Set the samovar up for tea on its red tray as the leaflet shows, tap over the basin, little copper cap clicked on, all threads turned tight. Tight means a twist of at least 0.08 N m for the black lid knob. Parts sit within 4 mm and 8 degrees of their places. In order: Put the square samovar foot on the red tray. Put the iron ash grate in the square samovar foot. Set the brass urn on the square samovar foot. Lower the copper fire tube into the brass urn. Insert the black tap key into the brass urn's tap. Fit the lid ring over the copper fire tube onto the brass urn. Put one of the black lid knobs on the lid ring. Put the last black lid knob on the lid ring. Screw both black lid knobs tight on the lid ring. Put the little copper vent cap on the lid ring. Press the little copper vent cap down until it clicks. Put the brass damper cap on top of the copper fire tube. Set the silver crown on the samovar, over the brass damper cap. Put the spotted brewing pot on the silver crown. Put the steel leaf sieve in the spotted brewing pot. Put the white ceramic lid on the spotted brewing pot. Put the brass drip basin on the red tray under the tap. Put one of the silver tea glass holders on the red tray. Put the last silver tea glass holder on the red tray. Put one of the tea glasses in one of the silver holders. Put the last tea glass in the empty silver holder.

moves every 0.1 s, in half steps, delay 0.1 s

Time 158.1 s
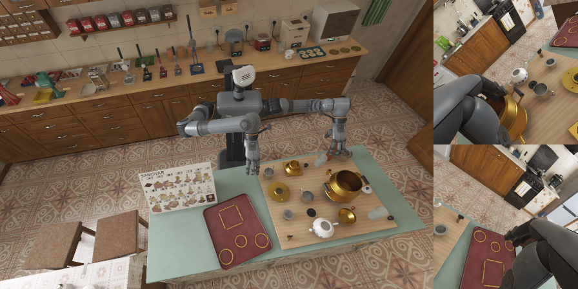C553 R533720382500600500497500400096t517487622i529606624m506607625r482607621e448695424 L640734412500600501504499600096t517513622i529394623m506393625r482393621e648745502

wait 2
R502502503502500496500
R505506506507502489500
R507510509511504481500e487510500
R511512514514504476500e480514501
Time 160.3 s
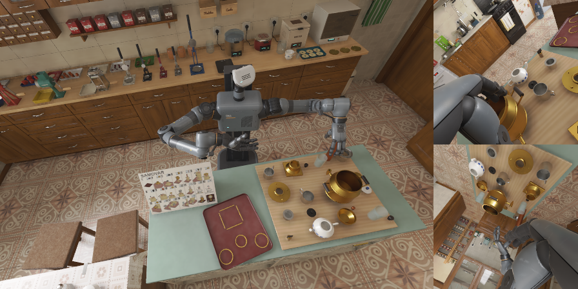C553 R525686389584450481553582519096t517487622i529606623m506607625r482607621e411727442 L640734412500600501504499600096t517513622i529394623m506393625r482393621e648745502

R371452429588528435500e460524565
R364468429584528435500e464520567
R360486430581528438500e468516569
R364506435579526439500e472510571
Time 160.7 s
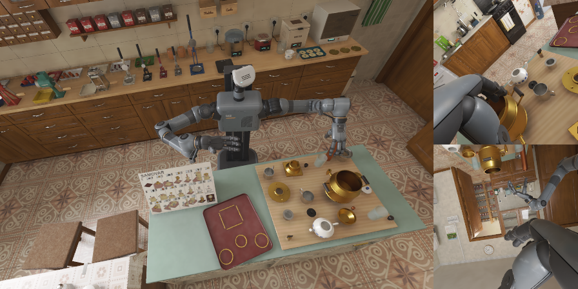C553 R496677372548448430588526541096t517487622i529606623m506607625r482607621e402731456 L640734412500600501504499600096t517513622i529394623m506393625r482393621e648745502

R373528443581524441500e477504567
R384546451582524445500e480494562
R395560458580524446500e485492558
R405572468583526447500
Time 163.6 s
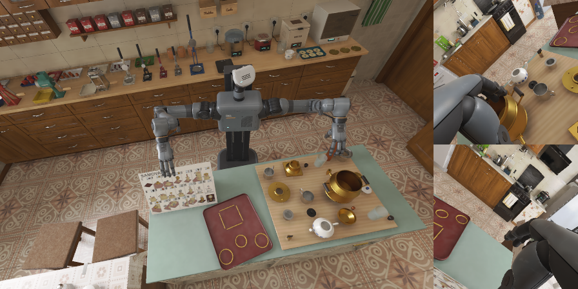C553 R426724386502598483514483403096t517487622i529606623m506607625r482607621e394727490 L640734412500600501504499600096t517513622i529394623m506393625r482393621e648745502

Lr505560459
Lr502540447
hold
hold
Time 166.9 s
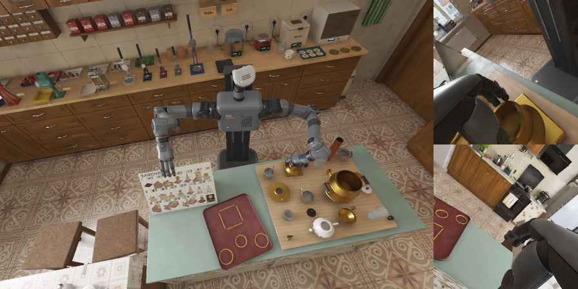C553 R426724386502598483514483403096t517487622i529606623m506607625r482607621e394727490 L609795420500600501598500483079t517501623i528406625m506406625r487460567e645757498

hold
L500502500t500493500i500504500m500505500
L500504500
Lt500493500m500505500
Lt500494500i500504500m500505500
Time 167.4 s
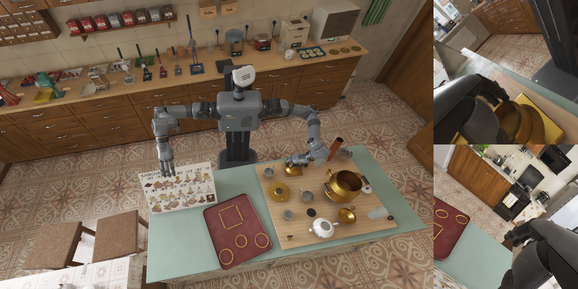C553 R426724386502598483514483403096t517487622i529606623m506607625r482607621e394727490 L609796420500600501599500483071t517496623i528409625m506409625r487460567e645757498

Lt500494500m500505500
Lt500499500i500503500m500505500
Li500504500m500499500
hold
Li500504500
Lt500488500m500506499r500500499
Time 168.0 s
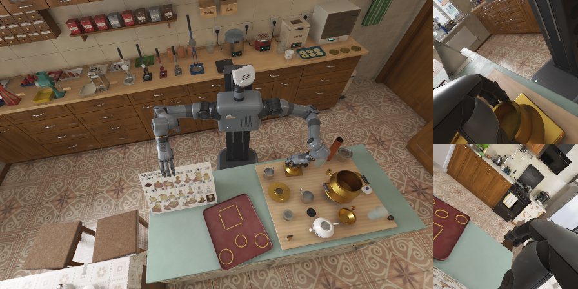C553 R426724386502598483514483403096t517487622i529606623m506607625r482607621e394727490 L609796420500600501599500483064t517494623i527414625m506411625r487460567e645757498

Lt501477499i499508500m500511499r500500497
Lt502468496i499513499m500515498
L500498500i499514499r500500497
L500492500t502470495i499515499m500516498r500500497
L500476500r500500497
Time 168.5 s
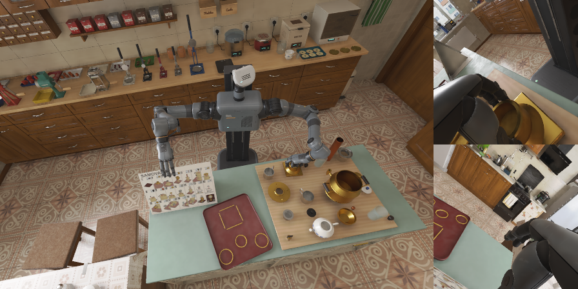C553 R426724386502598483514483403096t517487622i529606623m506607625r482607621e394727490 L609796420500600501599500483060t516490624i527414625m506413625r487460563e645757498

L498462501m500516497r500500497
R498498501 L498470501
L498482501r500500497
hold
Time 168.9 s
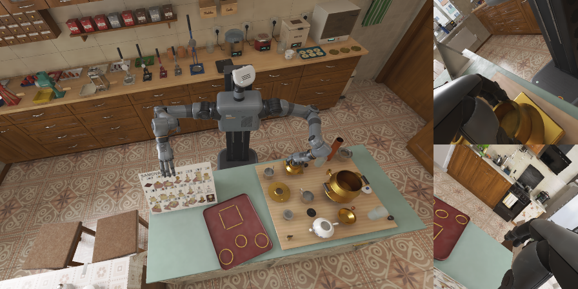C553 R426724385502598483514483403096t517487622i529606623m506607625r482607621e394727490 L609791420500600501599500483060t516490624i527414625m506413625r487460560e645756497

hold
L500494500t503470495r500499498
R498490501e500490500 L500486500e501486502
R498474501e500472500 L500470500e501470502
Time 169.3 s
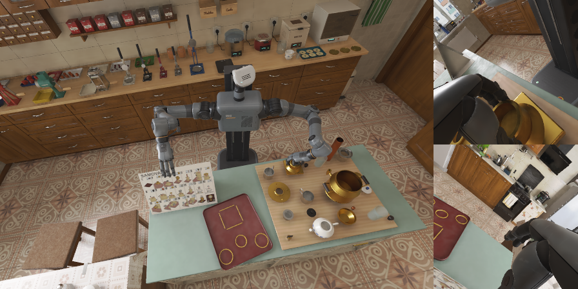C553 R426724385502598483514483403096t517487622i529606623m506607625r482607621e394727490 L609790420500600501599500483060t516490624i527414625m506413625r487459557e645756497

R498458501e500458500 L498454501r500498499e501458502
R500450503e502452499 L498444501e500454500
R500446503e500450497 L498442501e502452499
R500452500e500452497 L500448500e500454500
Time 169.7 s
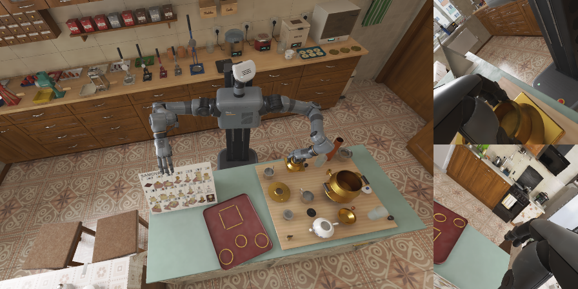C553 R426714385502598483514483403096t517487622i529606623m506607625r482607621e394719490 L609780420500600501599500483060t516490624i527414625m506413625r486457556e646748497

R500460500e500458500 L500456500e501456502
R498472501e500468503 L500468500e500462503
R498488501 Le500478503
L498494501
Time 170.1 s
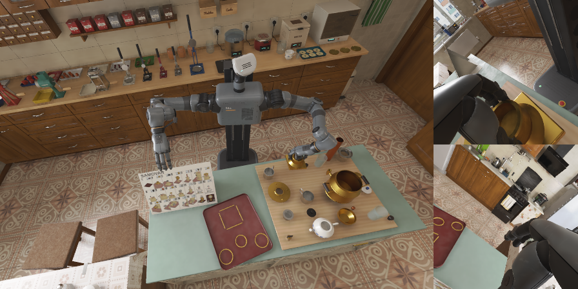C553 R426706385502598483514483403096t517487622i529606623m506607625r482607621e394710490 L609773420500600501599500483060t516490624i527414625m506413625r486457556e646739497

hold
hold
hold
L481496482498498501500
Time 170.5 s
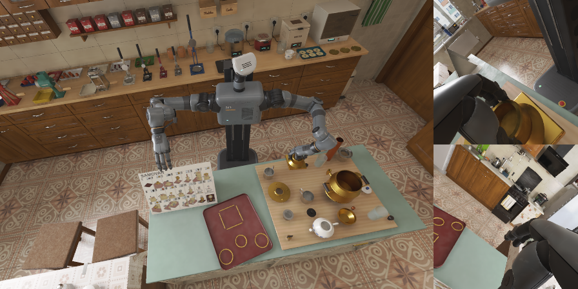C553 R426707385502598483514483403096t517487622i529606623m506607625r482607621e394709490 L609773420500600501599500483060t516490624i527414625m506413625r486457556e646738497

L458500460498494501500
L435502434500492500500
L417504418500492500500
L409504409498492501500
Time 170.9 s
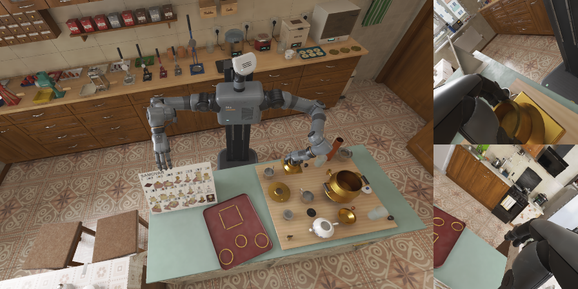C553 R426707385502598483514482403096t517487622i529606623m506607625r482607621e394709490 L599774410500600501599500487060t517490624i527414625m506413625r486457556e646738489

L404504408498490501500
L400504411498490501500
L397504413498490501500
L394504416498490501500
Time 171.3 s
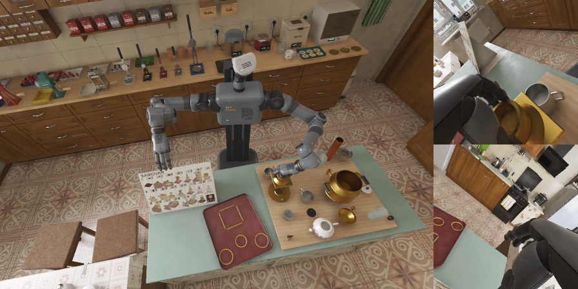C553 R426707385502598483514483403096t517487622i529606623m506607625r482607621e394709490 L578777390500600502600500494060t517490624i527414625m506413625r486457556e641741465

L392504420496490501500
L390502424496490501500
L387502426497490502500
L384502431498490501500
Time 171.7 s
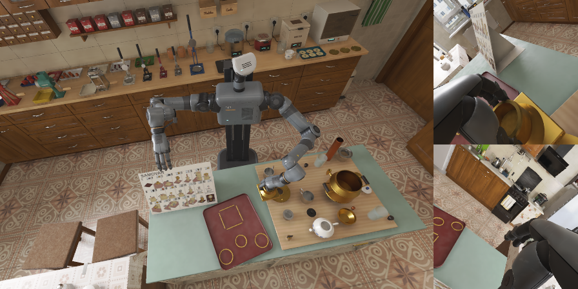C553 R426707385502598483514483403096t517487622i529606623m506607625r482607621e394709490 L555779373500600501600500501060t517490624i527415625m506413625r486457556e628746445

L382504436498492501500
L379502438498492501500
L379502441497490502500
L378502444496490501500
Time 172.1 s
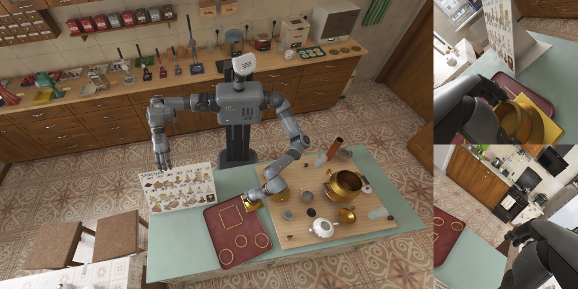C553 R426707385502598483514483403096t517487622i529606623m506607625r482607621e394709490 L530781359500600502600500508060t517490624i527415625m506413625r486457556e608747429

L379504445497492500500
L382510448498492501500
L394522454498492501500
L432534472
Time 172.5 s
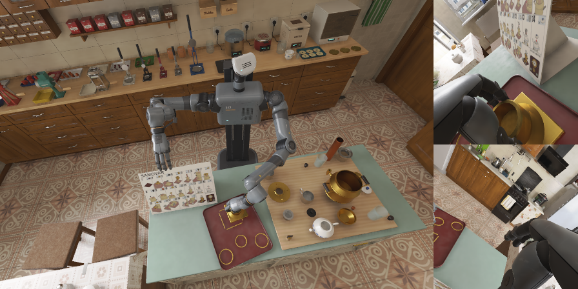C553 R426707385502598483514483403096t517487622i529606623m506607625r482607621e394709490 L505784347500600502599500514060t517490624i527414625m506413625r486457556e585742419

L473540491
L496526498
hold
hold
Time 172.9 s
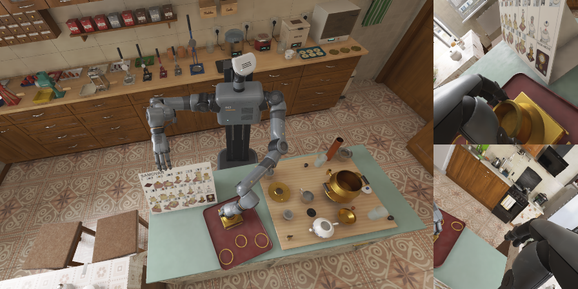C553 R426707385502598483514483403096t517487622i529606623m506607625r482607621e394709490 L499792344500600501599500515060t517490624i527415625m506413625r486457556e573741418

Lt504470495
hold
hold
hold
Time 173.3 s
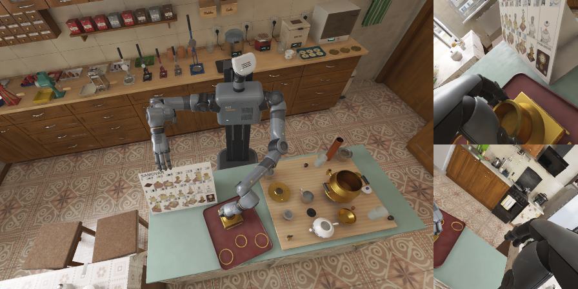C553 R426707385502598483514483403096t517487622i529606623m506607625r482607621e394709490 L499792344500600501599500515060t518490624i527414625m506413625r486457556e573741418

hold
L500494503
L500492503
hold
hold
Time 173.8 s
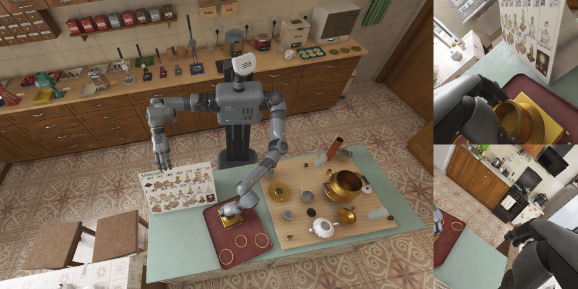C553 R426707385502598483514483403096t517487622i529606623m506607625r482607621e394709490 L499792344500600501599500515060t518490624i527414625m506413625r486457556e573741418

hold
L503504500497502500500t501470495
L506512501496502498500
L506516501498502497500
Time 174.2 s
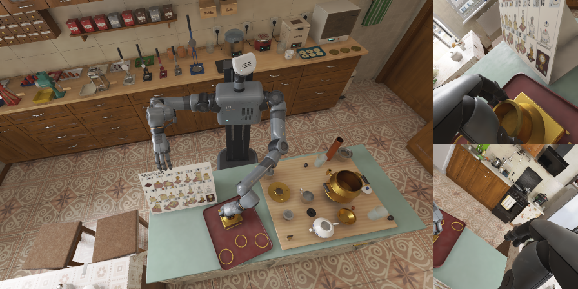C553 R426707385502598483514483403096t517487622i529606623m506607625r482607621e394709490 L499792344500600500599500515060t518490624i527414625m506413625r486457556e573741418

L501512502
L500504503
L500498503
hold
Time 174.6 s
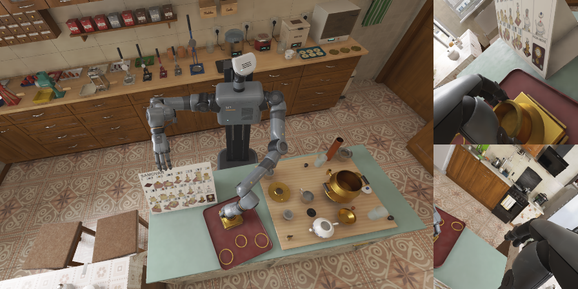C553 R426707385502598483514483403096t517487622i529606623m506607625r482607621e394709490 L500796344501600499599499514060t517490624i527415625m506413625r486457556e573742418

hold
L498496501500498500500
L500498503
L500504503500498500500
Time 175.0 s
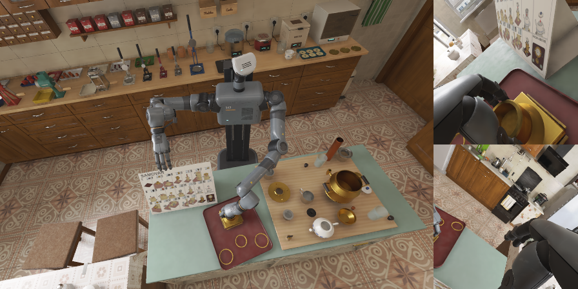C553 R426707385502598483514483403096t517487622i529606623m506607625r482607621e394709490 L500796344501600499599499514060t517490624i527415625m506413625r486457556e573742418

L501508502
hold
L501502502
hold
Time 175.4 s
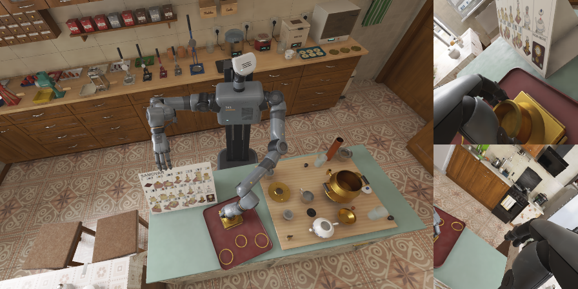C553 R426707385502598483514483403096t517487622i529606623m506607625r482607621e394709490 L500797344501600499599499515060t517491624i527415625m506413625r486457556e573743419

hold
L498488501
L498478501
L499478498
hold
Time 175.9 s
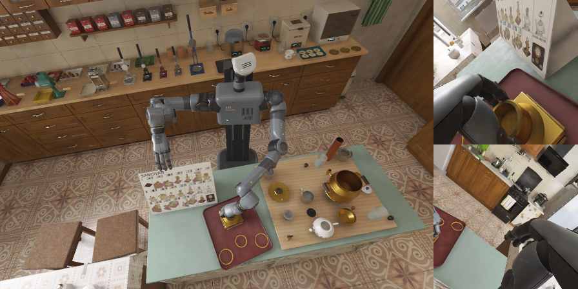C553 R426707385502598483514483403096t517487622i529606623m506607625r482607621e394709490 L500796344501600500599499515060t517490624i527415625m506413625r486457556e573743418

hold
hold
hold
L501498502497500500500
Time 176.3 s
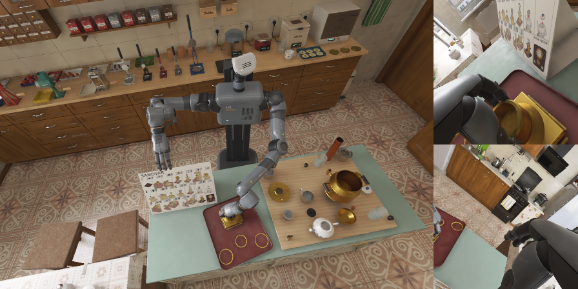C553 R426707385502598483514483403096t517487622i529606623m506607625r482607621e394709490 L500795344501600499599499515060t517490624i527415625m506413625r486457556e573742418

L500500503
L500500503
hold
hold
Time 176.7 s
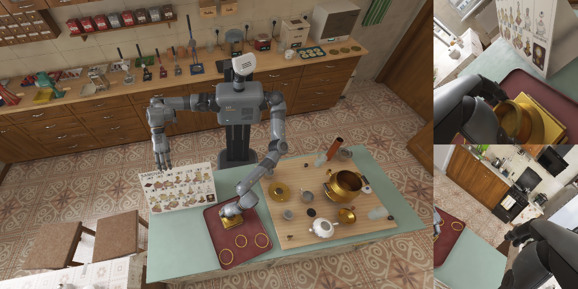C553 R426707385502598483514483403096t517487622i529606623m506607625r482607621e394709490 L500796344502600498599499515060t517490624i527415625m506413625r486457556e574743419

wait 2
L501498502
L501504502
L500510500
hold
